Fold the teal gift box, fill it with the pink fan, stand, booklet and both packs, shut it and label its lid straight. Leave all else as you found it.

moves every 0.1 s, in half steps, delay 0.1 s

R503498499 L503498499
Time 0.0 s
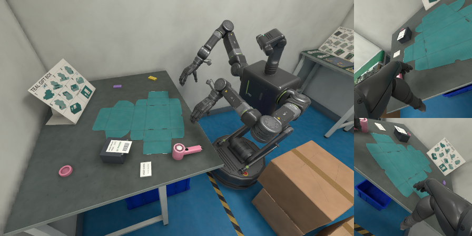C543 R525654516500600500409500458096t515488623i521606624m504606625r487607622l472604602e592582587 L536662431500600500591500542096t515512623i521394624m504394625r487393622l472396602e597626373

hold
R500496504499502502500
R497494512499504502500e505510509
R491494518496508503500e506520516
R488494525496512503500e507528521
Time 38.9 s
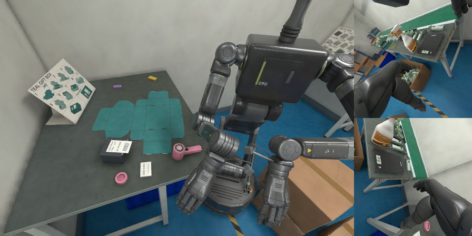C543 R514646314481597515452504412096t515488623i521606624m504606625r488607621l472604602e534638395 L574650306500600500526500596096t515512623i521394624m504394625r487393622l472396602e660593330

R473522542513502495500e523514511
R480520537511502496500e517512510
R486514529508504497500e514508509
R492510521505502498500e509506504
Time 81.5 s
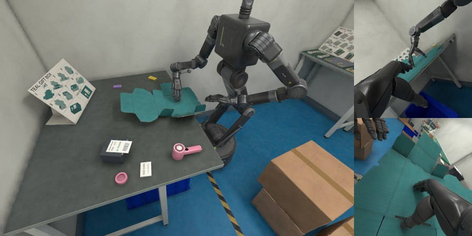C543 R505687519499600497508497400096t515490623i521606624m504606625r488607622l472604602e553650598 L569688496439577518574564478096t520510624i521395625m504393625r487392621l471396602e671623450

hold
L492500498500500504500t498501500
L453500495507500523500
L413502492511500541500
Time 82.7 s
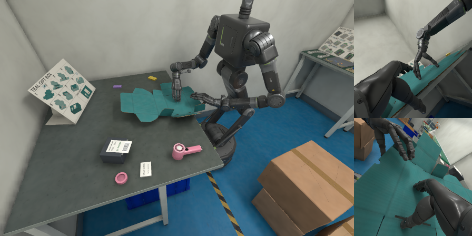C543 R505687519499600497508497400096t515490623i521606624m504606626r488607622l472604602e553650598 L538681499426564522561577482096t516516622i521396625m504393625r487393622l472398603e653640455

Rm501499501 L453464495483500447500t499494502
L449476491482500445500t498492503e451542579
Rt500504501 L444490487480500439500t498490503e407550542
L442504479480498435500t498490503e369552499
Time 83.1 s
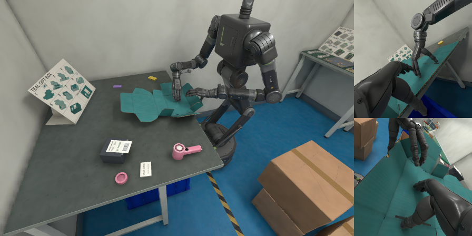C543 R505687519499600497508497400096t514490623i521606624m503606626r488607622l472604602e553650598 L531676498455588514584547474096t517517621i521396625m504393625r487393622l472398603e644648469

Rm502499500 L448516470480496435500t497490503e354538467
L462526459482490440500t496492502l500498499e369522459
Rt500504501 L478530458486488451500e401508457
L489536472492492472500t496497501e448500464
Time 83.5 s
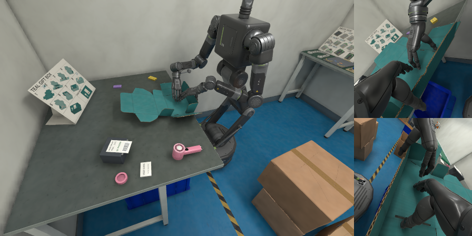C543 R505687519499600497508498400096t516490623i521606624m504606625r488607622l472604602e553650598 L524680492496600501597505476096t516509624i521396625m504393625r487393622l472397603e619653463

L496536485e485496475
Rm501499501 L499524493500500496500t498500500
L498510495501500498500t499500500
Lt500501499
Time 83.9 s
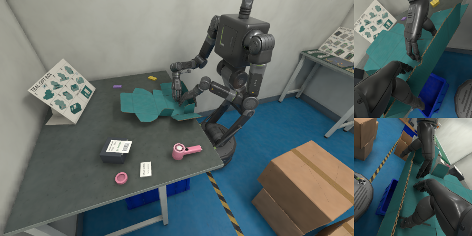C543 R505687519499600498508498400096t515490623i521606624m504606625r488607622l472604602e553650598 L524684489504600499597496478096t513508624i521396625m504393625r487393622l472396602e616653460

Lt500502499
hold
Rm501499502 L497506496t500502499
hold
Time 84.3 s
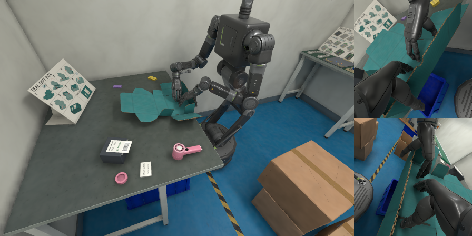C543 R505687519499600498508498400096t515490623i521606624m504607625r488607622l472604602e553650598 L524684489504600499597496478096t514511623i521396625m504393625r487393622l472396602e616653460

L497510496t501501499
L498518495
L498522495t500499500
L498524495t500498501
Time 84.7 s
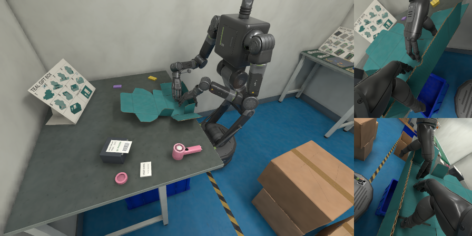C543 R505687519499600497508497400096t515490623i521606624m504606626r488607622l472604602e553650598 L524685489504600499597496478096t516512622i521396625m504393625r487393622l472396602e617653460

R504496502504502497500 L497518496t500496501
R504462502504506497500 Lt500495501
R503428512501512498500t501500500m501498500 L500514496t500495501
R503408535500516500500t500495499m500500499e506496525 Lt500497501m499499500
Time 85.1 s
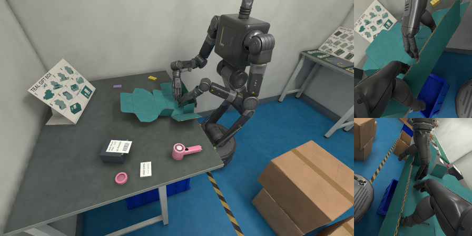C543 R506680520500600498503498400096t515494624i521606624m505606627r488607622l472604602e553649599 L523686489502600499598498478096t516508623i521396625m505395625r487393622l472396602e617653460

R511412565498518499500m499501499 Lt500499501
R517422590498520499500t500496499m499501499
R526444608496520500500t500498500 Lm499499501
R538472616494520499500e592476595
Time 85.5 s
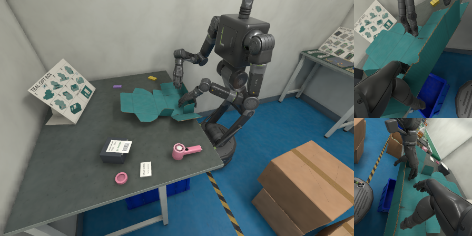C543 R510664537499600496490496401096t515488623i521606624m504606625r488607622l472604602e559647612 L523686489502600499597498478096t516508624i521396625m504394625r487393622l472396602e618653460

R550498617491520500500e624468593
R557514616491518500500e646456584 Lt499500500m499498501
R559522617493518501500e657442571 Lt499501499
R558522614492518503500e656430550
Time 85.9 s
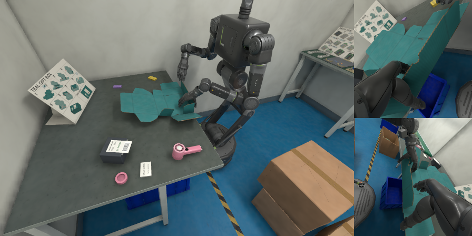C543 R521665561497599489477489403096t515488623i521606624m504606625r488607622l472604602e587639629 L523686489502600499597498478096t516507624i521396625m504395626r487393622l472396602e618653460

R541516582495512502500e611446527 Lm499497500
R519508538
hold
R496502498
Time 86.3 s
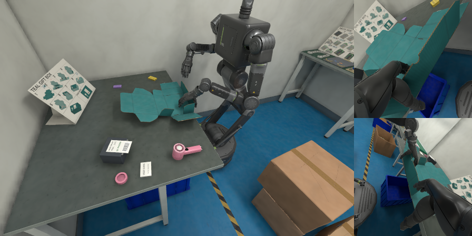C543 R526667572495599486472486405096t515488623i521606624m504606625r488607622l472604602e601632633 L523686489502600499598498478096t515509623i521396625m504394625r487393622l472396602e618653460

Lm499497500
Lm499496500
hold
R497500496
R496500494
Lm499496500
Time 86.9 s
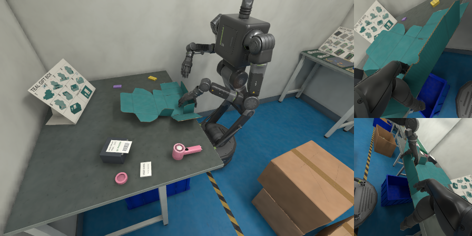C543 R526667572496599487472486405096t515488623i521606624m504606625r488607622l472604602e600632633 L523686489502600499597498478096t515509623i521396625m504395625r487393622l472396602e618653460

R497500496 Lt500499500m499495500
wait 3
Rt514507502i501506498m500503500 Lm499495500
Rt545536498i502514494m500514498r499506498l499501499
Rt560567481i504528483m500523494r498517492l496506496
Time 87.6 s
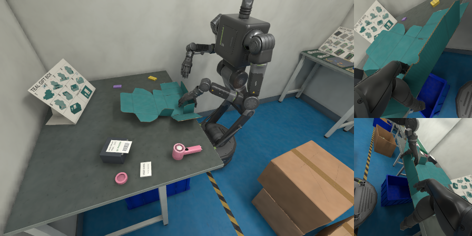C543 R526667571496599487472486405096t523491624i521609623m504608625r488607622l472604602e600632633 L523686489502600499597498478096t515508623i521396625m504394625r487393622l472396602e618653460

Rt542588461i505531476m500535485r497526487l492513490
Rt501583454m501529483r496528481l491514488 Lt501500500
Rr497517487l493512488 Lm499495499
Rt481525485m500510490r498509491
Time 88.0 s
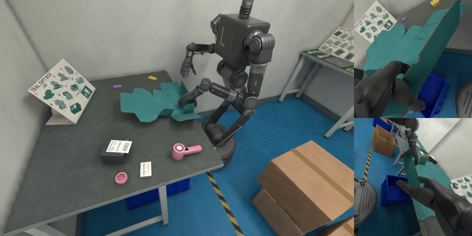C543 R526667571496599487472486405040t572587584i526639603m504645610r484637606l463618592e600632633 L523686489501600499598498478096t516508623i521396625m504394626r487393622l472396602e618653460

Rt491510493m500506494r499506494l498503496
Rt494505497l499501498
Rt496502499 Lt499500500
Rt497501501 Lm500497500
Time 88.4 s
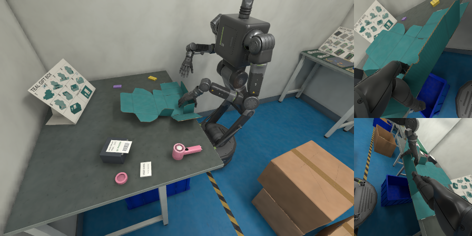C543 R526667571496599487472486405027t558604574i526640602m504653602r482645598l460622586e600632633 L523686489502600499598498478096t516508623i521396625m504392625r487393622l472396602e618653460

hold
Lm500498501
hold
Rt501500500
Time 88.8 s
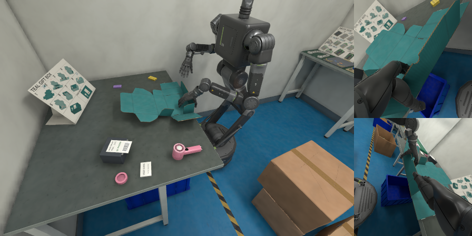C543 R526667571496599487472486405027t556604574i526640602m504653602r482645598l460623585e600632633 L523686489502600499598498478096t516509623i521396625m504392625r487393622l472396602e618653460

Lm500498500
Lm500499500
Rt497501500
Lt499499500
R499502497498502499500
R509542495496510500500t501500500
